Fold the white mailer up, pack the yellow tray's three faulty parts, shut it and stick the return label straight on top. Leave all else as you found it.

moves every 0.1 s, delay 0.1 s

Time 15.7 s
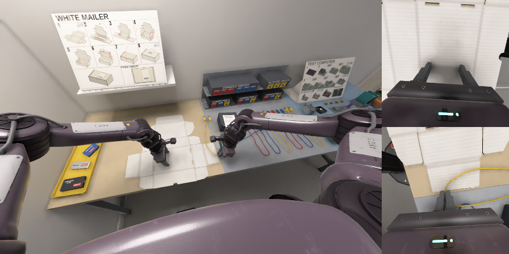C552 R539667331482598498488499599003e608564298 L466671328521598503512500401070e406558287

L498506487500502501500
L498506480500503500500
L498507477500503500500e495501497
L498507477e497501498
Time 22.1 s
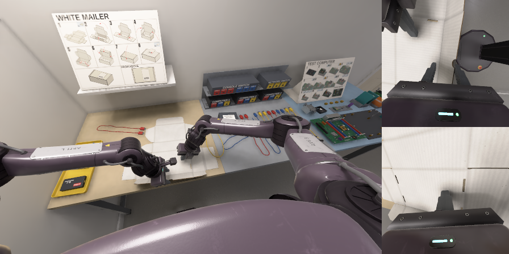C552 R487671327465594495592535517000e579583311 L471661300525597508518503402046e390564273

hold
hold
hold
L499500502501500501497
hold
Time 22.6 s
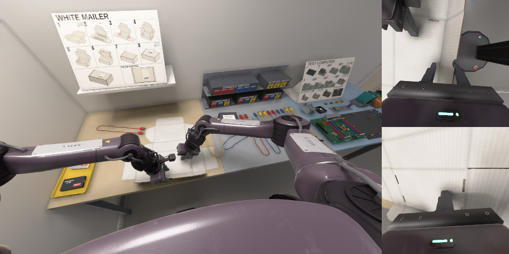C552 R487671327465594495592535517000e579583311 L471661301526596504518499402046e390564273

hold
hold
hold
L499500502501499500497
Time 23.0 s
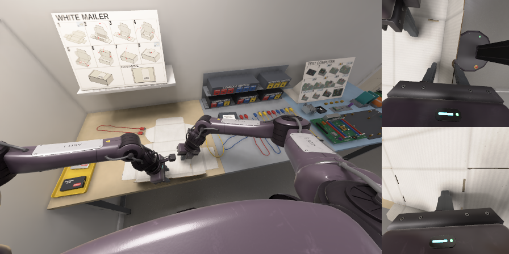C552 R487671327465594495592535518000e579583311 L471661301526597504518499402044e390564273

hold
L499500502501499501497
hold
L499500502501500500497
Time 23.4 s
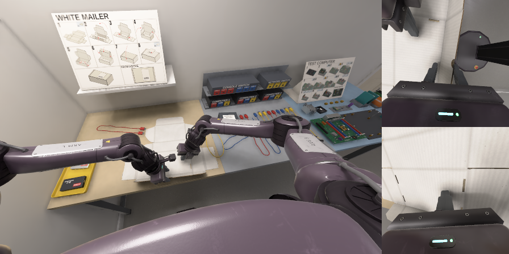C552 R487671327465594495592535518000e579583311 L471661301526597504519500402039e390564273

hold
L499500502501500501497
hold
L499500502500499500497
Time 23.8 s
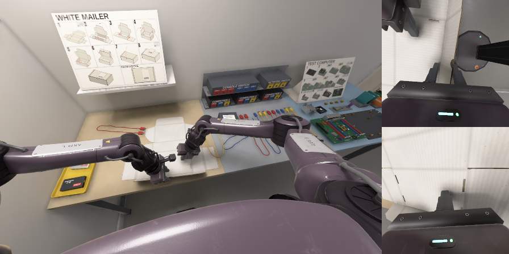C552 R487671327465594495592535518000e579583311 L471661301526597505518500402035e390564273

hold
L499500502501500500497
hold
L499500501501499501497
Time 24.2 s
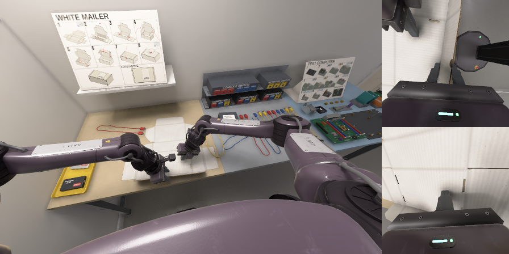C552 R487671327465594495592535518000e579583311 L471661301526596505518500402030e390564273

hold
L499501501500500500497
L499500501500500500500
L499500502501499501497
